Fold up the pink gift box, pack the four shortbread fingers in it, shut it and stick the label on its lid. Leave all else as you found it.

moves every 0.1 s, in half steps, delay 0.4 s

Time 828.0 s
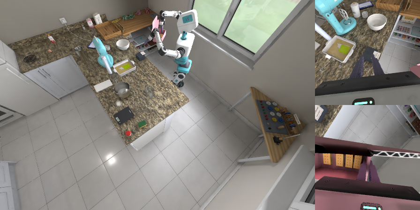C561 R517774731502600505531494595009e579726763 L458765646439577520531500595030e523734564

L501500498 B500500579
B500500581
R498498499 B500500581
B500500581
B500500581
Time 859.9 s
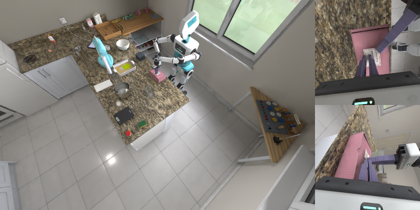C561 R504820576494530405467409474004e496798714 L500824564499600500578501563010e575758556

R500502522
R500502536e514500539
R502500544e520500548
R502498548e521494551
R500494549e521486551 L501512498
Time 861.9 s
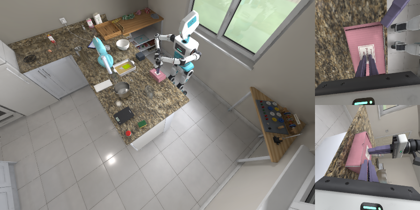C561 R502818594494530405467409474004e503792734 L505822565500600500578500563010e578757552

R500500500
hold
hold
hold
hold
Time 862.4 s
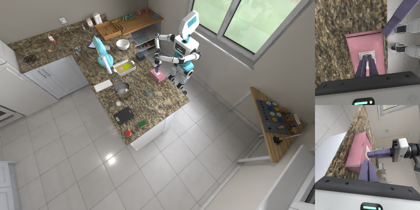C561 R502817595494530405467409474004e503792734 L502824569500600500578501563010e576757555

hold
R500500500
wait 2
R498502499
hold
R494500504501502498540 L501502498501500498540
R470488523506508492540 L508454493
R445476546511516483540 L521400481
R435468557513520479540 L555394458e554440456
R434470559513522479540 L586422436
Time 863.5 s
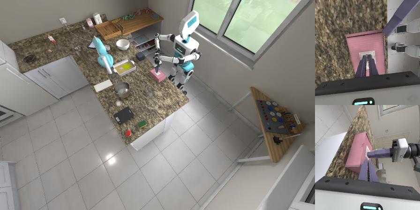C561 R502817595494530405467409474004e503792734 L502824569500600500578501563010e576757555

R434472556513522479525 L603442420
R438474552513520479500 L599450424
R462482535506512488500 L562470453
L522490484
hold
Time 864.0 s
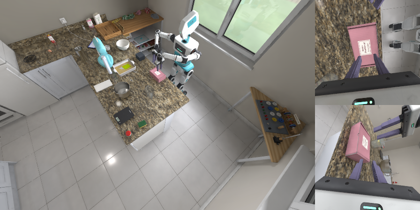C561 R487811608484541410448419472050e508777744 L516803559500600500578501563050e592746542

R498502499 L500502500500500500500
hold
hold
hold
hold
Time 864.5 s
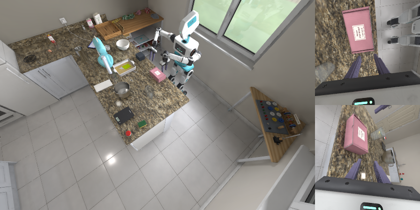C561 R480808614481546413440424473050e509775746 L526797551500600500578500563050e599744536

hold
R500498500
hold
hold
R500500500
hold
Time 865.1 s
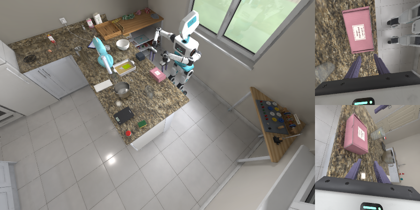C561 R480808614481546413441424473050e509775746 L527798550500600500578500563050e600745536

hold
hold
hold
hold
hold
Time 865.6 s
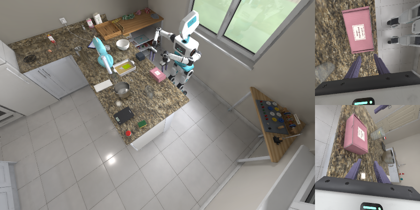C561 R480807614481546413441424473050e509775746 L527798550500600500578500563050e600745536

hold
hold
hold
hold
hold
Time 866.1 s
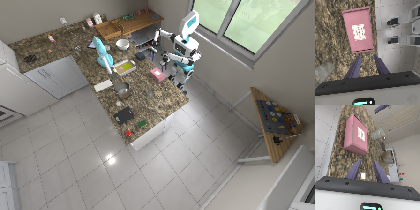C561 R480807614481546413441424473050e509775746 L527798550500600500578500563050e600745536

done
